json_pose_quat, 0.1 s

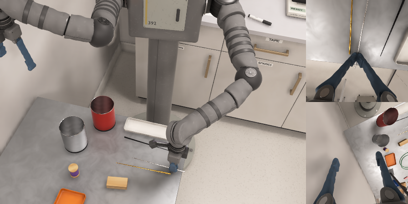R 447 -509 390, 0 0 -100, 37 93 0, 124. L 603 103 14, 0 0 -100, -98 18 0, 0. Camera 1302 53 1267, -64 -4 -77, -11 99 3
{"right": {"position": [0.447, -0.509, 0.390], "rotation": [0.000, 0.188, 0.982, 0.000], "gripper": 0.124}, "left": {"position": [0.603, 0.103, 0.014], "rotation": [0.000, 0.642, -0.767, 0.003], "gripper": 0.000}}

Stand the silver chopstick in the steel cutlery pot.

{"right": {"position": [0.446, -0.509, 0.390]}, "left": {"position": [0.609, 0.137, 0.010], "rotation": [0.000, 0.642, -0.767, 0.002]}}
